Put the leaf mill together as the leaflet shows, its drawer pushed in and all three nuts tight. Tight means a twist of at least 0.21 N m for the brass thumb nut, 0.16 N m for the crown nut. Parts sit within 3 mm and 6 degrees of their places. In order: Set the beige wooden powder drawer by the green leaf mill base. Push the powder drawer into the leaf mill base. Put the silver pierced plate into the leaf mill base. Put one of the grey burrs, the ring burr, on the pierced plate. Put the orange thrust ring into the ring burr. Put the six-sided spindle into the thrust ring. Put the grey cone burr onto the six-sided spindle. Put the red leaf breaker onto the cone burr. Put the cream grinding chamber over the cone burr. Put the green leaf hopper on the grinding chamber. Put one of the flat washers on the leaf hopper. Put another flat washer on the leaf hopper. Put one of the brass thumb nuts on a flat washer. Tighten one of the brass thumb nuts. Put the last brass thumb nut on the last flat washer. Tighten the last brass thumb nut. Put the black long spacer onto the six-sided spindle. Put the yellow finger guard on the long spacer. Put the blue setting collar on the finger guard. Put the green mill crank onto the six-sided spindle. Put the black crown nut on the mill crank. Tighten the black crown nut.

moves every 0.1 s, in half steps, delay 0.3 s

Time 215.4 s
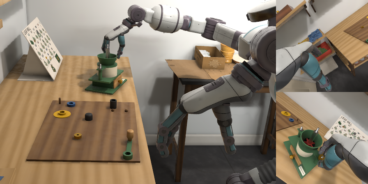C522 R474631707499600500402499479022t521535654i534578655m509578655e610595737 L539594414500600499600500504119t521513652i530370654m506370654e644618398

Rt503531490i497487495m499489494
Rt503529491
R498498501500504500500t503528490i498485495
R498498501500524500500t503530489i498483494m500487494
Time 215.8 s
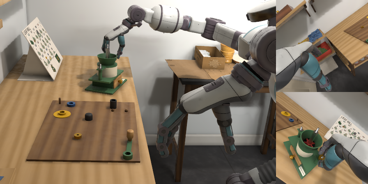C522 R474631707499600500402499479019t521537653i534576654m509576654e610595737 L539594414500600499600500504119t521513652i530370654m506370654e644618398

R498500501499542498500
R500500500500546500500m499488495
R499498498502538499500i496485495
R500498500502534499500
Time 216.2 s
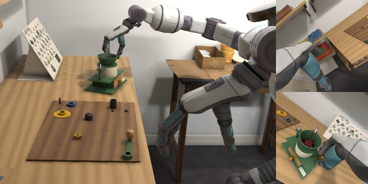C522 R474631707499600499401499489016t521538653i535575654m509575653e610595737 L539594414500600499600500504119t521513652i530370654m506370654e644618398

R498500501500532500500
R498500501500532500500t510530489
R501498502500532500500
R501500502502532499500
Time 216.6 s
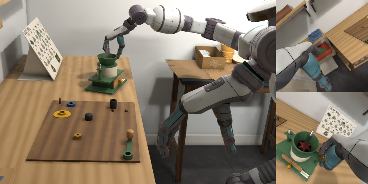C522 R474631707499600499401499516015t516539652i534573654m508576654e610595737 L539594414500600499600500504119t521513652i530370654m506370654e644618398

R501500502502532499500t513530489m500485493
R501500502501532498500
R501500502499534498500
R500500500499534498500t516530489m498484493
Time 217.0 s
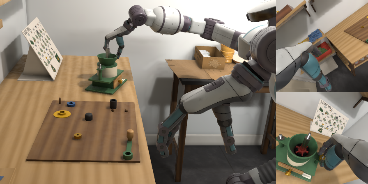C522 R474631707499600499407499536015t514539652i534572654m508577654e608595737 L539594414500600499600500504119t521513652i530370654m506370654e644618398

R500500500502534499500
R500500500502534499500
R500500500502532499500t518530490i496487495e473496491
R501500502499522498500
